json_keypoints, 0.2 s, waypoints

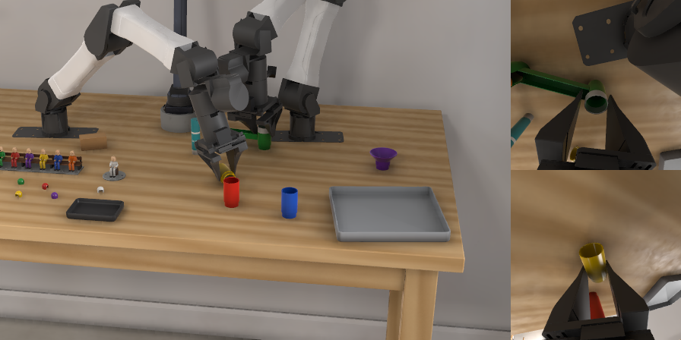R 331 133 23, 10 31 -95, -42 87 24, 31. L 135 211 43, -3 3 -100, 40 92 2, 41. Camera 1973 258 768, -91 -3 -41, -4 100 0
{"right": {"points": [319.4, 96.4, 136.4, 342.0, 110.8, 16.7, 320.5, 155.2, 28.8]}, "left": {"points": [139.0, 207.2, 163.2, 147.2, 239.2, 43.8, 122.7, 182.9, 42.8]}}

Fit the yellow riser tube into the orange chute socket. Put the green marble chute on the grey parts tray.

{"right": {"points": [319.2, 96.4, 136.5, 339.8, 115.1, 18.0, 322.6, 150.8, 27.6]}, "left": {"points": [137.7, 206.9, 162.0, 144.7, 239.8, 42.7, 121.6, 182.8, 41.5]}}
